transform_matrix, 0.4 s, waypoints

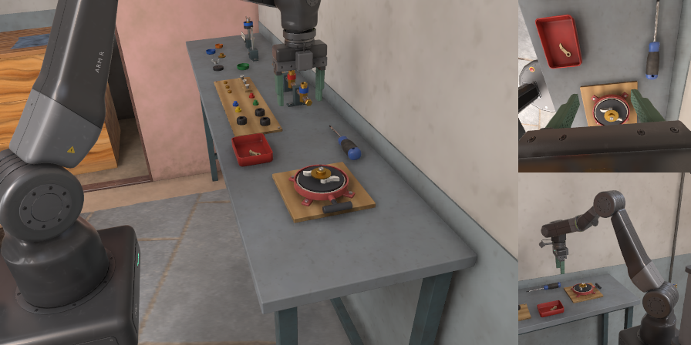R 575 267 179, 0 0 -100, 100 -2 0, 80. Base. Camera 309 -584 542, 15 83 -53, 97 -22 -6
matrix: 0.018 1.000 -0.004 0.575 1.000 -0.018 -0.005 0.267 -0.005 -0.004 -1.000 0.179; gripper: 0.080
base: 0.000 0.000 0.000

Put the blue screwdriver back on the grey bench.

done
